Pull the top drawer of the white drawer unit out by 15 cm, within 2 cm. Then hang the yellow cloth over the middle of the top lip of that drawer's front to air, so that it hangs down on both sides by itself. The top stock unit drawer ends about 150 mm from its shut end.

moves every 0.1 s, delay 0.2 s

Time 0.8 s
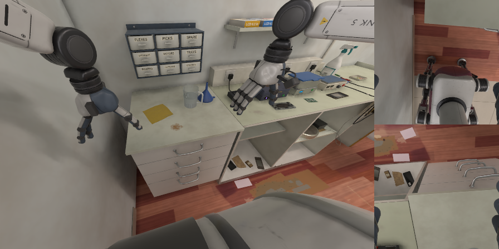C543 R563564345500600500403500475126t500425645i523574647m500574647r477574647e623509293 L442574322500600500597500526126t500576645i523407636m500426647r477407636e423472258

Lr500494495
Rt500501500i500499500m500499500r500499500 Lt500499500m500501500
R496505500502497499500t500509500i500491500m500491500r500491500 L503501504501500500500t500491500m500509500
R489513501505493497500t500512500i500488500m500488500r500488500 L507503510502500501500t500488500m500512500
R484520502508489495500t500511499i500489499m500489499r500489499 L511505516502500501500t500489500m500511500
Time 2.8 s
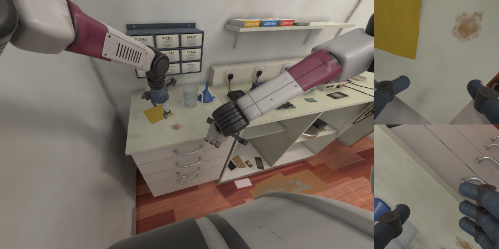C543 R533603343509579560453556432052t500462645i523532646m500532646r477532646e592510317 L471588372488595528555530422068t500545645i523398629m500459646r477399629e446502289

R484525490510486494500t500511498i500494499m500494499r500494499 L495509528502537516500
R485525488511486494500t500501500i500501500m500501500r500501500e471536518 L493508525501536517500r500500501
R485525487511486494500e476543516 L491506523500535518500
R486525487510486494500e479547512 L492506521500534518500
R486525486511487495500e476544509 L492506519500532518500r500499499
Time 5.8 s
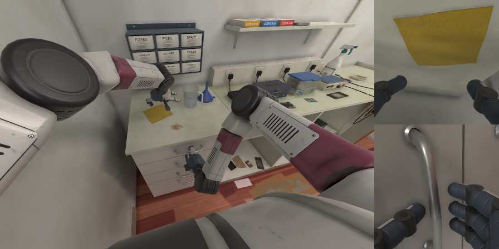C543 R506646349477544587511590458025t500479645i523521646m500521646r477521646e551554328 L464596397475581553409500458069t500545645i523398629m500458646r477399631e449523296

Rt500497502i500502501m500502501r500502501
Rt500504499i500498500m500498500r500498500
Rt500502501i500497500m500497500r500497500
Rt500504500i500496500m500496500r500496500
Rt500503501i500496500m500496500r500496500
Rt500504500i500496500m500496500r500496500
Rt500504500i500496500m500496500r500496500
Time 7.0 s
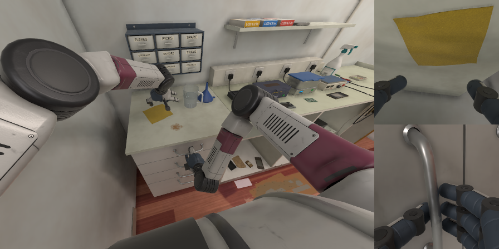C543 R506646350477544587511590458003t500490645i523511646m500511646r477511646e552554328 L464596397475581553409500458069t500545645i523398629m500458646r477399631e449523297

Ri500495500m500495500r500495500
R500500499t500506498i500497499m500496499r500497499
R501500498t500508497i500497499m500495498r500497499
R501500496t500504499i500500499m500497499r500500499
R501501495e496501499
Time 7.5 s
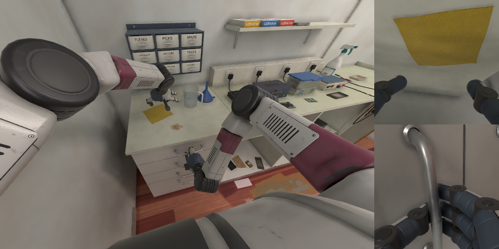C543 R506646350477544587511590458000t500493645i523505646m500507647r477505646e552554328 L464596397475581553409500458069t500545645i523398629m500458646r477399631e449523297

R502501493t500508496i500498499m500495497r500498499
R502500490t500517491i500494498m500491496r500494498
R503501487t500524486i500490496m500487494r500490496
R504501484t500525485
R506501478
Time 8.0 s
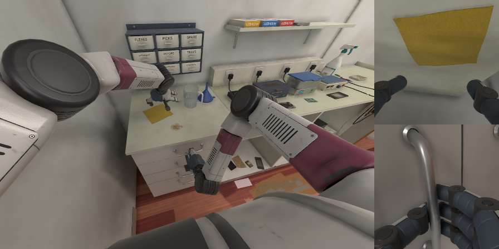C543 R507646348477543587511590458000t500492646i523502645m500506646r477502645e551555328 L464596397475581553409500458069t500545645i523398629m500458646r477399631e449523296

R507500471
R509501465
R510501460t500522487i500494497r500494497
R511501458e505527495
R511501457e510531493
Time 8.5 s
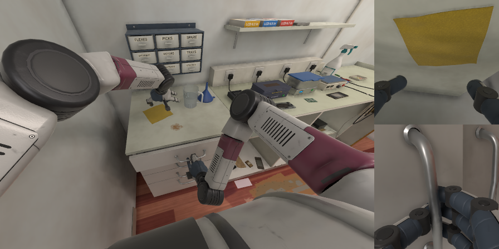C543 R509646338477544587511590458000t500495644i523499644m500507647r477500644e551558328 L464596397475581553409500458069t500545645i523398629m500458646r477399631e449523297

R509501464e512530492
R507501473i500495498e509524493
R505501479r500496498e508520493
R504501482e511518493
R504500486e510515494
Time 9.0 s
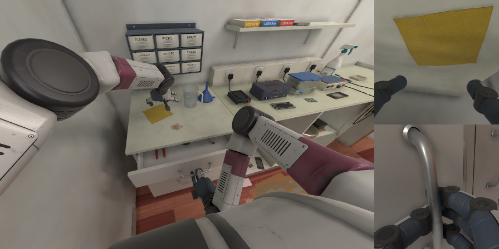C543 R514646319477544587511590457000t500496644i523497643m500508647r477498643e555571325 L464596397475581553409500458069t500545645i523398629m500458646r477399631e449523297

Ri500497498
hold
hold
Rt500518489
Rt500509495i500499499m500493497r500499499
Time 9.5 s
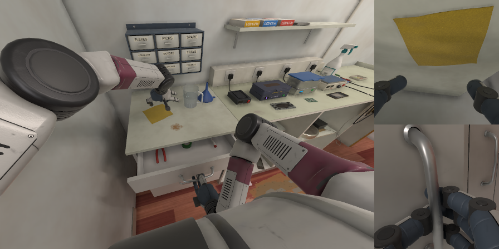C543 R516646314477544587511590458000t500497644i523497643m500509647r477497643e559576323 L464596397475581553409500458069t500545645i523398629m500458646r477399631e449523296

Rt500499500i500500501m500500501r500501500
Rt500498500i500502500m500501500r500502500
Rt500497500i500503500m500502500r500503500
Rt500497499i500504499m500504499r500504500
Rt500491500i500512501m500508499r500511501
Rt500483501i500520503m500514500r500516503
Rt500484501i500518503m500510500r500518503
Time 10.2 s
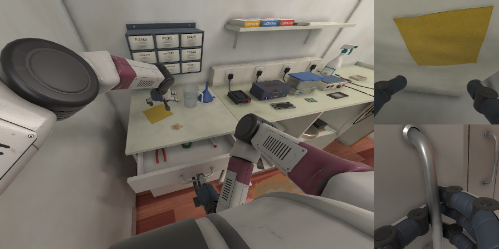C543 R516646314477544587511590458004t500492644i523503643m500514647r477503643e559576323 L464596397475581553409500458069t500545645i523398629m500458646r477399631e449523296

Ri500513502m500505500r500514502
hold
hold
hold
R501499493i500501500e509508496
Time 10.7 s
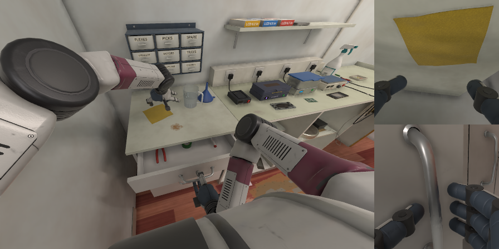C543 R516646314477544587511590458029t500476645i523521646m500523647r477522646e559576323 L464596397475581553409500458069t500545645i523398629m500458646r477399631e449523296

R503497483t500499500i500502500m500501499r500501500e536526486
R508494477t500491500i500510500m500509499r500510500e555537475
R514492476t500482500i500518500m500518500r500518500e557536470
R525493484t500481500i500518500m500518500r500518500e558521471
R538496497e566502474
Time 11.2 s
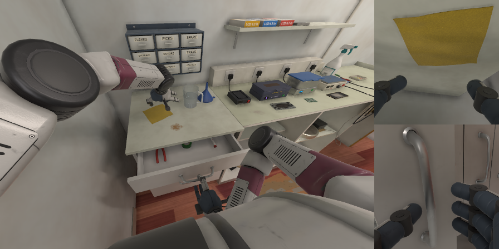C543 R519644306477545587511589457044t500469645i523531646m500531646r477531647e577589314 L464596397475581553409500458069t500545645i523398629m500458646r477399631e449523297

R547498506t500493500i500506500e573486473
R550498509e568474475
R550498510e557466480
R550499511
R551500511
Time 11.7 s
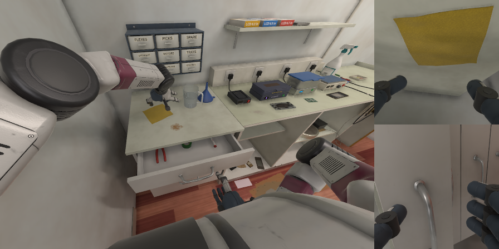C543 R543643308477544587511590457068t500456645i523543646m500542646r477542646e612581301 L464596397475581554409500458069t500545645i523398629m500458646r477399631e449523297

R551499511
R550499511e536460472
R550499511
R544499510
R535499507
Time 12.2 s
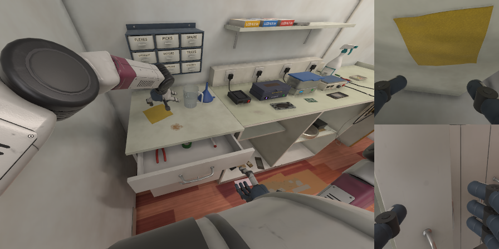C543 R567642313477544587511590458069t500456645i523543646m500542646r477542646e630563290 L464596397475581553409500458069t500545645i523398629m500458646r477399631e449523296

R521499504
hold
R501500501
hold
hold
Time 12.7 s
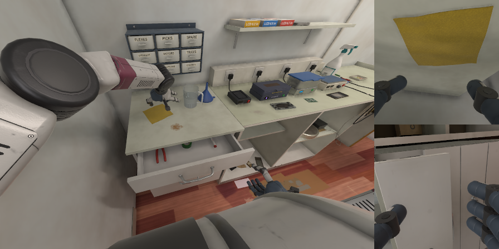C543 R580642315477544587511590457069t500456645i523543646m500542646r477542646e640553275 L464596397475581553409500458069t500545645i523398629m500458646r477399631e449523296

R500500500 Le494503500
Le488508502
Le486511503
Le486513503
Le487514502
L500500500e488515502
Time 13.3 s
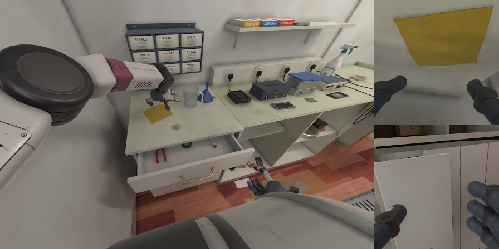C543 R580642315477544587511590457069t500456645i523543646m500542646r477542646e640553275 L464595397475581553409500458069t500545645i523398629m500458646r477399631e444527297

L500502500e490516502
L500512500500498500500e498516501
L500521500501497500500e504516501
L501531499501496500500e508520502
L500538499501495500500
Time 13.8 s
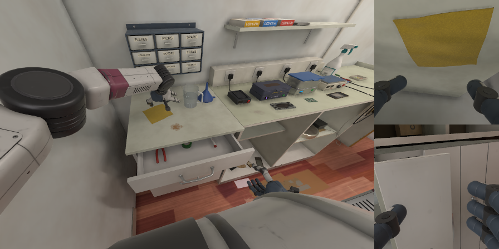C543 R580642315477544587511590458069t500456645i523543646m500542646r477542646e640553275 L464597397475581553410500457069t500545645i523398629m500458646r477399631e441534298

L500536500501495501500
L500528500501496501500
L501520500
L500515501500499500500
L499513502
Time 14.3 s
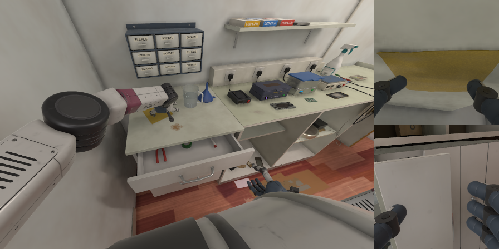C543 R580642315477544587511590458069t500456645i523543646m500542646r477542646e640553275 L464615397470580552414500450069t500545645i523398629m500458646r477399631e446545299

L499511500499500499500
L501507494496500497500
L503506489492500495500
L505506485490500493500t500500499
L505506482489500492500
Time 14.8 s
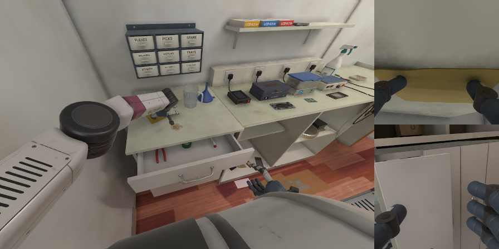C543 R580642316477544587511590458069t500456645i523543646m500542646r477542646e640553276 L464619396471582549414500449068t500544645i523398629m500458646r477399631e448549299

L505506482488500492500
L505506482488500493500
L505506482488500493500t500500501m500501501
L504506481487500493500
L504506481487500493500
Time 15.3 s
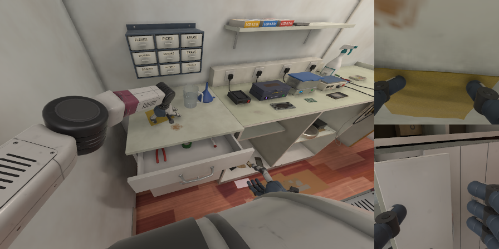C543 R580642316477544587511590458069t500456645i523543646m500542646r477542646e640553276 L466619388481593533414500449068t500543644i523398629m500457646r477399631e444546299

L504506482488500493500t500501501m500502501
L504506483488500493500
L504506484489500494500m500503501
L503506489493500496500
hold
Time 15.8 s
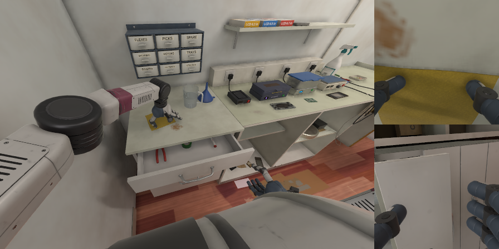C543 R580642316477544587511590458069t500456645i523543646m500542646r477542646e640553275 L468619380492599515414501449068t500543645i523398629m500457646r477399631e443547299

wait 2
Lt500495500m500506500r500498498
Lm500505500
hold
Lt500495500m500505500
hold
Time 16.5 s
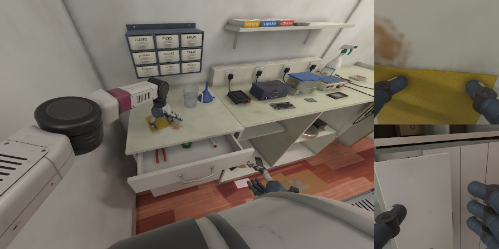C543 R580642316477544587511590458069t500456645i523543646m500542646r477542646e640553275 L468619377495599509414500449065t500542645i523398629m500460646r477400631e443547299

Lt500495500m500505501
Lm500505501
Lt500495500
Lt500495500m500505500
Lt500495500
Lt500495500m500505500
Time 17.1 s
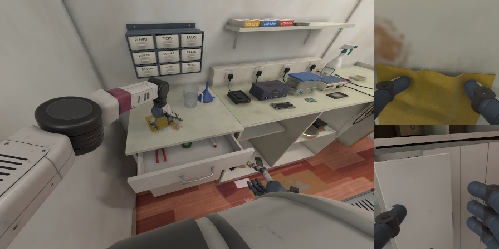C543 R580642316477544587511590458069t500456645i523543646m500542646r477542646e640553275 L469619377495599509414501449059t500540645i523398629m500463646r477400631e442547299

Lt500495500m500504500
Lm500504501
Lt500499500m500504501
Lm500504501
Lm500504500
Lm500505500
hold
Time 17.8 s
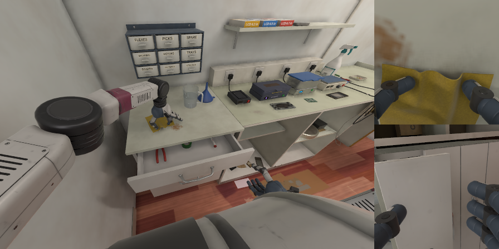C543 R580642316477544587511590458069t500456645i523543646m500542646r477542646e640553275 L469619377495599509414501449052t500539645i523398629m500468646r477400631e443547299

Lm500504500
Lm500504500
Lm500504501
hold
Lm500503501
Lm500504500
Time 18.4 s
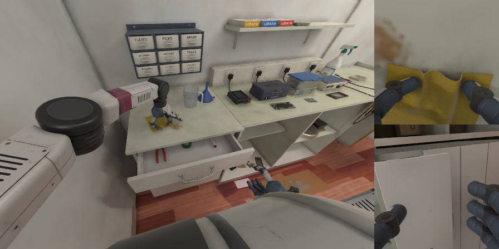C543 R580642316477544587511590458069t500456645i523543646m500542646r477542646e640553275 L469619377495599509414500449046t500538645i523398629m500474646r477400631e443547299

hold
Lm500504500
Lm500503501
Lm500503501
Lm500503501
Lm500503501
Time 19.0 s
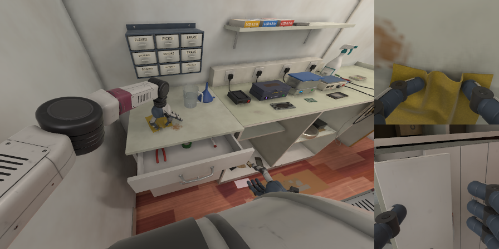C543 R580642316477544587511590458069t500456645i523543646m500542646r477542646e640553275 L469619377495599509414500449041t500538645i523398629m500479646r477400631e443547299

Lm500503501
Lm500503501
Lm500503501
Lm500503501
Lm500503501
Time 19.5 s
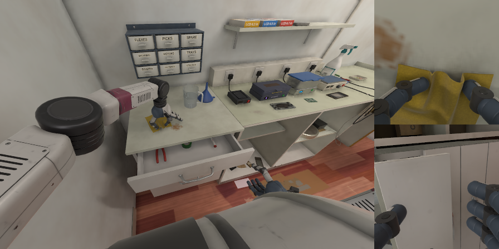C543 R580642316477544587511590458069t500456645i523543646m500542646r477542646e640553275 L469619377495599509414500449036t500538645i523398629m500485646r477399631e443547299

Lm500503501
Lm500503501
Lm500503501
Lm500503501
Lm500503501
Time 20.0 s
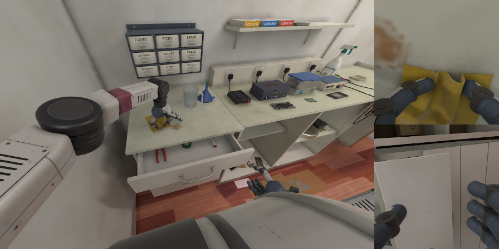C543 R580642316477544587511590458069t500456645i523543646m500542646r477542646e640553275 L469619377495599509414500449029t500538645i523398629m500491646r477399631e443547299

Lm500503501
Lm500503501
Lm500503501
Lm500503501
Lt500495500i500500501m500504498
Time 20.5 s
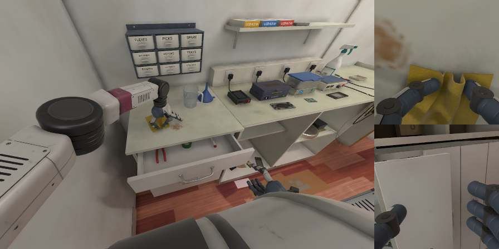C543 R580642316477544587511590458069t500456645i523543646m500542646r477542646e640553275 L469619377494599509414500449023t500538645i523398629m500498646r477399631e443547299

Lt500485498i500504504m500515491r500501501
Lt500476495i500506505m500525483r500504503
Lt500475494i500508506m500524483r500507505
L502500500t500479494i500507505m500517488r500507505
L503491499i500507505m500518489r500507505
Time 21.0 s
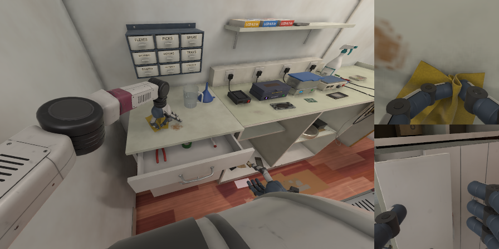C543 R580642316477544587511590458069t500456645i523543646m500542646r477542646e640553275 L468619377494599509414499449000t500529643i523403634m500512638r477404634e443547299

R500500500 L503480498i500507504m500518488r500507504
L504471496t500480494i500507504m500519487r500507504
L505469494501501500500i500507504r500507504e488481499
L507469492501502501500t500485496i500507504m500512493r500507504e486480497
L512470487502504501500t500491498i500507504m500504498r500507504
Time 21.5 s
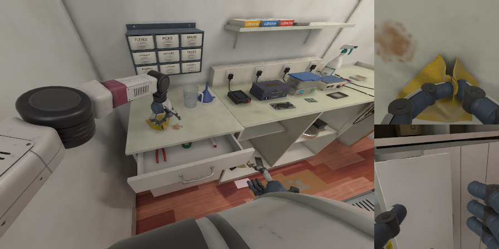C543 R580642315477544587511590458069t500456645i523543646m500542646r477542646e640553275 L470609375495599510414500449000t500528644i523414641m500512640r477414641e438539299

L518470482504506502500t500492498i500507503m500503499r500507503
L521471479505508502500i500505502
L522473477505509502500t500489497m500507496r500502501
L520477479504508502500t500487496m500510493e493480495
L517482483503506502500t500485495m500513491e497486496
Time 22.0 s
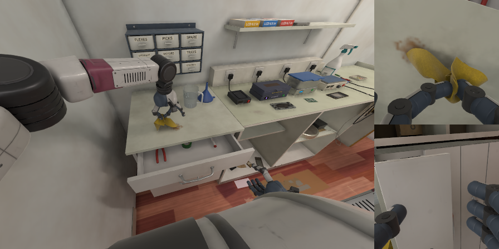C543 R580642315477544587511590458069t500456645i523543646m500542646r477542646e640553275 L478594367493598517409501458000t500528644i523422645m500510641r477423645e432527297

L510488490502504501500t500486496m500511493
L504495496t500492498i500501501m500504498r500501500
L501500499500500500500
L500501500
hold
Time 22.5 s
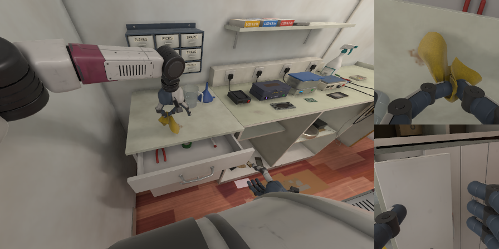C543 R580642315477544587511590458069t500456645i523543646m500542646r477542646e640553275 L484587360492597523406500466000t500528644i523423645m500510641r477423645e430520295

Li500499500r500499500
hold
hold
hold
Li500500499
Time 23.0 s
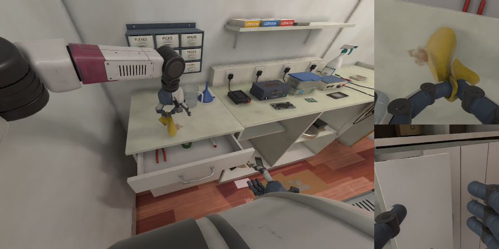C543 R580642315477544587511590458069t500456645i523543646m500542646r477542646e640553275 L484587360492597523406500466000t500527644i523422646m500510641r477422645e430520295

hold
hold
hold
hold
hold
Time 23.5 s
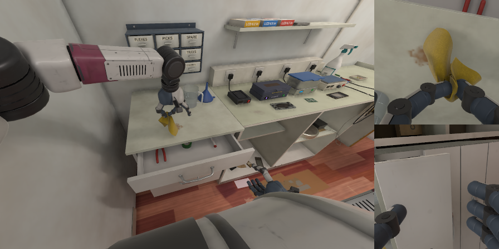C543 R580642315477544587511590458069t500456645i523543646m500542646r477542646e640553275 L484587360492597523406500466000t500527644i523422645m500510641r477422645e430520295

hold
hold
hold
hold
hold
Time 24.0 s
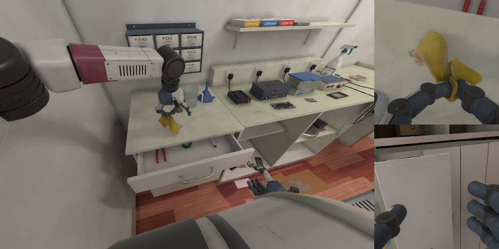C543 R580642315477544587511590458069t500456645i523543646m500542646r477542646e640553275 L484587360492597523406500466000t500527644i523422645m500510641r477422645e430520295

hold
hold
hold
hold
hold
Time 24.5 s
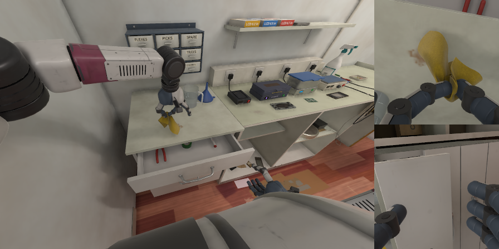C543 R580642315477544587511590458069t500456645i523543646m500542646r477542646e640553275 L484587360492597523406500466000t500527644i523422645m500510641r477422645e430520295

hold
hold
hold
L510501493501501500500
L522502485503502501500
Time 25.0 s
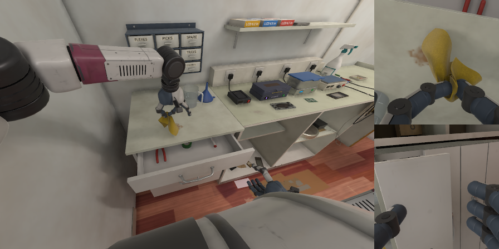C543 R580642315477544587511590458069t500456645i523543646m500542646r477542646e640553275 L484587360492597523406500466000t500527644i523422645m500510641r477422645e430520295

L532503478504503502500
L538504475505504502500e518494500
L541506473505504502500e522497501
L540509472505504501500e524497501
L533518474504503501500e521501501
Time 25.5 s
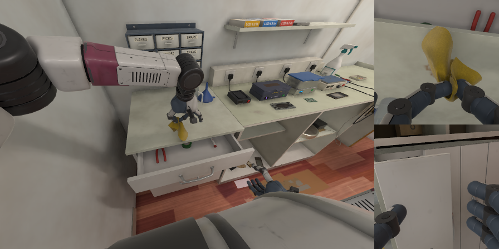C543 R580642316477544587511590458069t500456645i523543646m500542646r477542646e640553275 L499588351491595530405500470000t500527644i523422645m500510641r477422645e436517295

L525528477503502501500e520509503
L516537482e515515504
L508540486501501500500e510519505
L505537486
L504533483
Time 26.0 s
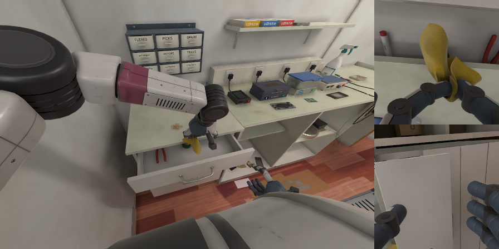C543 R580642315477544587511590458069t500456645i523543646m500542646r477542646e640553275 L513602339490593536403500474000t500527644i523422645m500510641r477422645e447520296

L505525480
L506519477e503515503
L506516476e500521504
L506515476e499524503
L506513477e500524502
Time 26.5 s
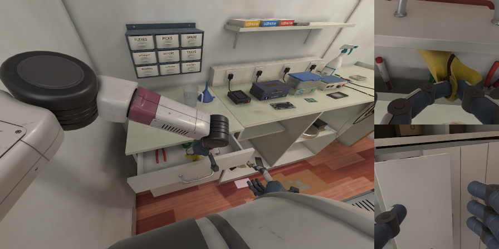C543 R580642315477544587511590457069t500456645i523543646m500542646r477542646e640553275 L516617327490593536403500474000t500527644i523422645m500510641r477422645e450530298

L506513478e500525502
L505514482e500527502
L505513484e500527501
L504513485e500527499
L504513485e500527498
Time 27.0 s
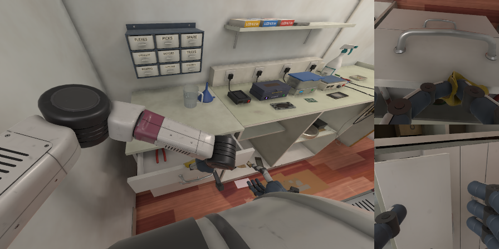C543 R580642315477544587511590457069t500456645i523543646m500542646r477542646e640553275 L519624317491593536403500475000t500527644i523422645m500510641r477422645e450540298

L504513486e500528498
L504512487e500526497
L502508492e500516498
hold
hold
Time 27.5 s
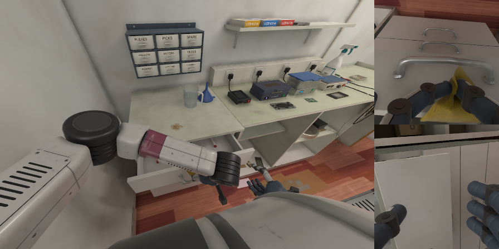C543 R580642315477544587511590458069t500456645i523543646m500542646r477542646e640553275 L521631310491593536403500475000t500527644i523422645m500510641r477422645e450556297

hold
hold
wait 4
Lt500494498i500496498m500498500r500495498
Lt500498500i500488494m500480505r500486492
Lt500502501i500483490m500466506r500486492
